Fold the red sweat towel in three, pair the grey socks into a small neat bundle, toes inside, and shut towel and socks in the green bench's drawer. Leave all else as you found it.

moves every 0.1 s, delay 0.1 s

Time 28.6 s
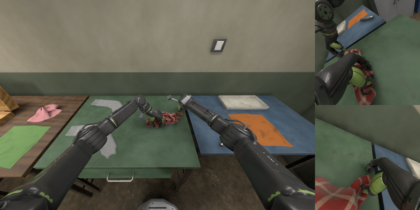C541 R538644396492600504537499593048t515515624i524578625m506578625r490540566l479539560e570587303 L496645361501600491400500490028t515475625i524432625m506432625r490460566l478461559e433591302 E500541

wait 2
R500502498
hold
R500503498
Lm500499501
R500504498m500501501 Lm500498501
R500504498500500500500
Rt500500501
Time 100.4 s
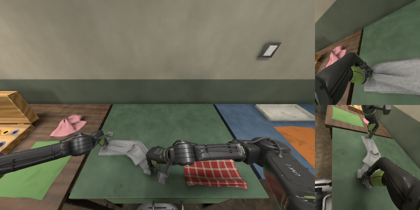C541 R490637296487598483421500562000t514545624i523546624m507556627r490543556l478542551e593591292 L422641325507600504540501408000t514463625i523452625m505451625r490457556l478458551e369568258 E500541

R496489503498500498500
R489481508497500496500
R482473514495500494500
R475471520493500492500e461472532
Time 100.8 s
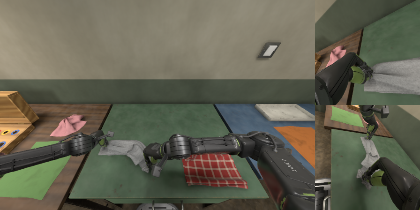C541 R487631298492598480422506562000t514545624i524546624m507556627r490543556l478542551e589588296 L422641325507600504540501408000t514463625i524452625m505451625r490457556l478458551e368568258 E500541

R470476526492500490500e453473530
R467487529491500489500e448480524
R465499529490500489500
R469511526490500489500
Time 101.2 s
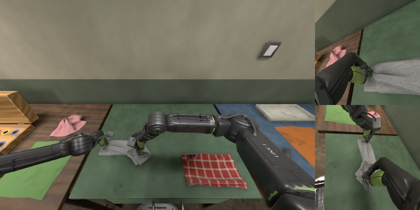C541 R474623309506594467424526560000t514545624i524546624m507556627r490543556l478542551e570577307 L422641325507600504540501408000t514463625i523452625m505451625r490457556l478458551e369568258 E500541

R475522523490500489500
R482527518491500490500
R486525514494500492500
R490518510496501495500
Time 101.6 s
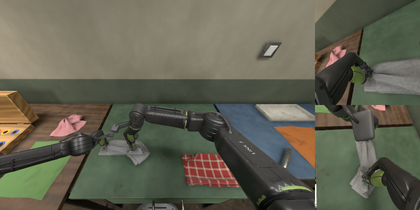C541 R464632317521586454429546554000t514545624i524546624m507556627r490543556l478542551e549577309 L422641325507600504540501408000t514463625i523452625m505451625r490457556l478458551e369568258 E500541

R494511506
R498505503500500499500
hold
hold
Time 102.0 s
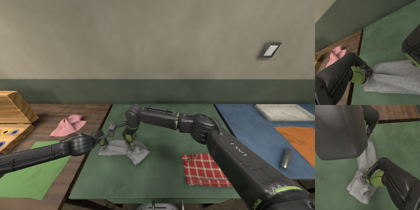C541 R461637319524584451432551553000t514545624i524546624m507556627r490543556l478542551e540579308 L422641325507600504540501408000t514463625i523452625m505451625r490457556l478458551e369568258 E500541

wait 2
Rt502509496i499499499m499494496r499500501l500499501
Rt502492500i502512502m499506498r499500503l501498503
Rt502479501i502527502m499519499r500498507l500499505
Rt503474501i501530501m500521500r500498508l501498506
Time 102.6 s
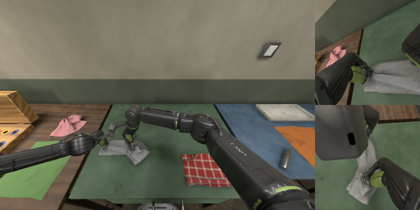C541 R461637320524584451432550553000t513543624i524550626m506559625r490543558l478540553e540579308 L422641325508600504540501408000t514463625i523452625m505451625r490457556l478458551e369568258 E500541

Rt501477500m500516500
Ri499511499r500499503l501499503
Rm500502500
Rr500500501l500500501
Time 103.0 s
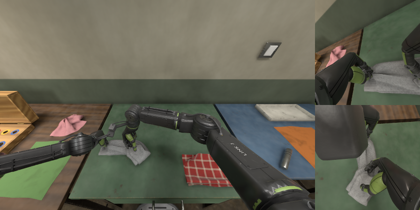C541 R461637320524584452432550553046t515516624i524577626m506578625r490540565l479539559e540579308 L422641325508600504540501408000t514463625i523452625m505451625r490457556l478458551e369568258 E500541

Rr500500501
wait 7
R499496500501500502500
R496491502502500504500
R493483503504500507500
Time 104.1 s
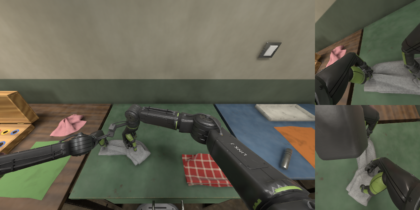C541 R461636320523584452431549553048t515515624i524578626m506578625r490540566l478539559e541579308 L422641325508600504540501408000t514463625i523452625m505451625r490457556l478458551e369568258 E500541

R491475504506500511500
R497470503507501513500e521493504
R507470499506503512500e529493504
R521475495504506509500e537495502 L503495498499500500500
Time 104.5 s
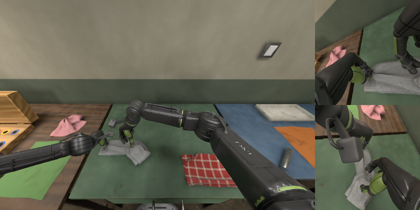C541 R458627322511590458425535557048t515515624i524578626m507578625r490540566l478539559e546577309 L422641325508600504540501408000t514463625i523452625m505451625r490457556l478458551e369568258 E500541

R535482491501509505500 L507489497
R546486488498511502500 L513479497497500500500
R551489487497511500500 L519470495495500500500
R553491486496512499500 L525465493494500500500
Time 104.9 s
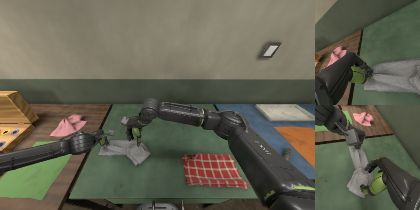C541 R470619319498592461430526566048t515515624i524578626m507578625r490540566l478539559e565576309 L425637324508600502540498408000t514463625i523452625m505451625r490457556l478458551e369567259 E500541

R553491486496512499500 L529465492494500501500
R553491486496512499500 L534470493494500502500
R553491486496512499500e549492477 L540476493494500503500
R554491487496512499500 L545486492496500504500e532502548
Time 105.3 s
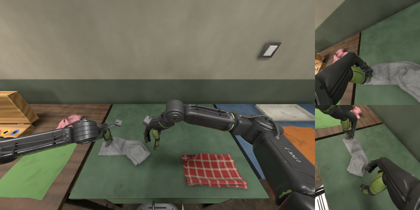C541 R492615314491590458443530577048t515515624i524578626m507578625r490540566l478539559e586575302 L436623322507600493540491409000t514463625i523452625m505451625r490457556l478458551e373566269 E500541

R554490487496512499500 L546496492499500504500
R551491486497512499500 L544508493503501503500
R547491487497511499500 L539518493506501502500
R538493489497509499500 L531524493508500501500
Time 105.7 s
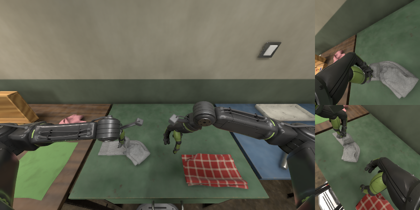C541 R514611309483588456458534584048t515515624i524578626m507578625r490540566l478539559e606571289 L455621319502600491540491409000t514463625i523452625m505451625r490457556l478458551e388569288 E500541

R526495492498506499500 L524528494508500501500
R513497496499503499500 L519528495507500500500e522520508
R504498499 L517524496505500500500e520516507
L514516497503500500500
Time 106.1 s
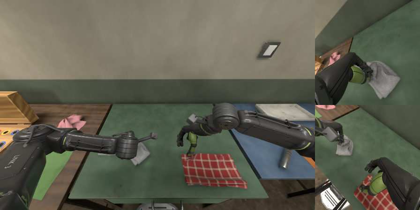C541 R526610306479587456467537587048t515515624i524578626m507578625r490540566l478539559e616568279 L466632317500600502540502409000t514463625i524452625m505450625r490457556l478458551e399579295 E500541

R499499499500500500500 L509509497
L505504498
hold
hold
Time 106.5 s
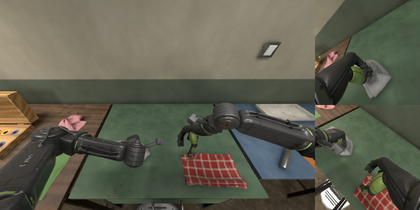C541 R526609306479587455467537587048t515515624i524578626m507578625r490540566l478539559e616568278 L471638316500600505541504409000t514463625i524452625m505450625r490457556l478458551e405583296 E500541

hold
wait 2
R498499499 L498499499
hold
hold
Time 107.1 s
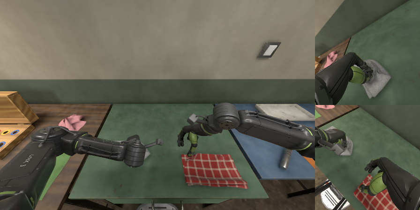C541 R526609306479587455467537587048t515515624i524578626m507578625r490540566l478539559e616568278 L471638316500600504540504409000t514463625i524452625m505450625r490457556l478458551e404583296 E500541

hold
Lt502486495i499502499m500503497r500501501l500500501
Lt501501499i501486503m501489500r500502503l501501504
Lt501517500i502474502m501476501r500501505l501502506
Lt501522500i501472501m500480501r500502508l501502506
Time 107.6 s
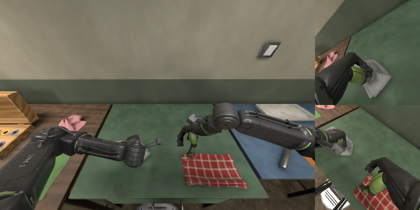C541 R526609306479587455467537587048t515515624i524578626m507578625r490540566l478539559e616568279 L471638316500600504540504409002t515463624i524447626m506444625r490458558l478459553e404583296 E500541

Lt500519500i499481499m500482500
Li499490498l500501503
Lr500500502
Lt500501500i500499499
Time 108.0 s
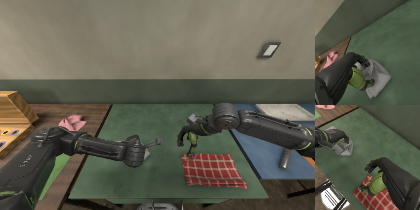C541 R526609306479587455467537587048t515515624i524578626m507578625r490540566l478539559e616568279 L471638316500600504540504409047t515484624i524422626m506422625r490460565l478461559e404583296 E500541

hold
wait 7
L502496499500500498500
L505490497499500496500
L507481496497500492500
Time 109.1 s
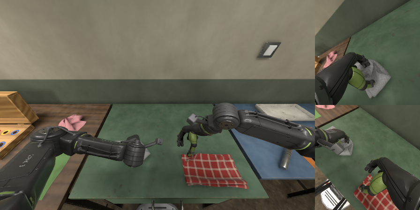C541 R526609306479587455467537587048t515515624i524578626m507578625r490540566l478539559e616568278 L471637316502600504541503409049t515485625i524422625m506421625r490460566l478461560e404583296 E500541

L508473495494501488500
L505471496494503486500
L498475498495506488500e474482489
L489484500497511492500
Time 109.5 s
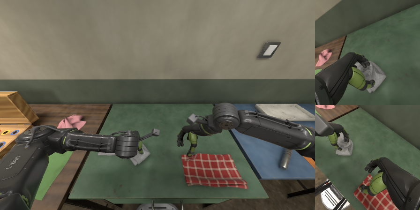C541 R526609306479587455467537587048t515515624i524578626m507578625r490540566l478539559e616568278 L474626315519598497537490408049t515485625i524422625m506421625r490460566l478461560e399580294 E500541

L483494502500515497500
L480500502502518499500
L479502503502519500500
L478503503502519500500
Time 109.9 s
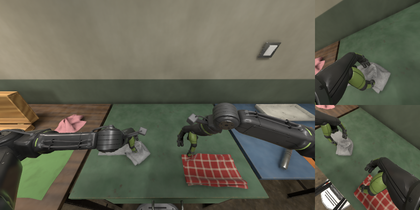C541 R526610306479587455467537587048t515515624i524578626m507578625r490540566l478539559e616568278 L468624316522597492514489402049t515485625i524422625m506421625r490460566l478461560e386573285 E500541

L479503503502519500500
L479503503502520500500
L479502503503520500500
L479502503503519500500
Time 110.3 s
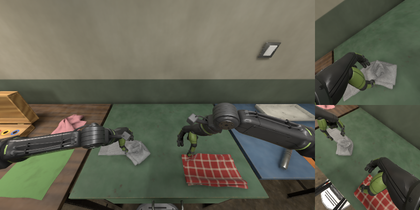C541 R526610306479587455467537587048t515515624i524578626m507578625r490540566l478539559e616568279 L459626317519598489486491401049t515485625i524422625m506421625r490460566l478461560e375569272 E500541

L479503503502519500500
L480503502502520500500
L479502502502520501500
L479502503503519501500
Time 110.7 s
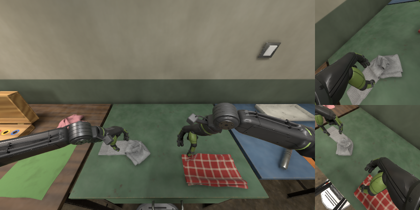C541 R526610306480587455467537587048t515515624i524578626m507578625r490540566l478539559e616568279 L450627318515598487458495409049t515485625i524422625m506421625r490460566l478461560e369564262 E500541

L480502503503519500500
L480503503502520500500
L479502503502520501500
L480502503503520501500
